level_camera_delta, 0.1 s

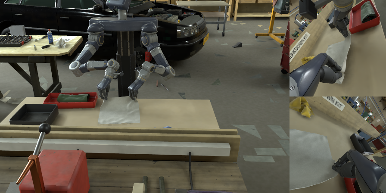R -282 846 1784, 0 100 -1, -62 -1 -79, 0, tips 17 49 123, 26 47 125, 6 52 126, -10 43 56, -22 42 51. L -85 846 1776, 0 100 0, 82 0 58, 0, tips 15 -40 124, 24 -48 125, 6 -47 125, -10 -43 56, -22 -42 51. Base. Camera 1744, 0 43 90, 100 1 0

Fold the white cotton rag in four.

R500520523501500501500t502523488i492487493m498485491r500499500l500500500 L501521523500500500500t504473488i495514494m499512493r500500500l501501500 B500500500
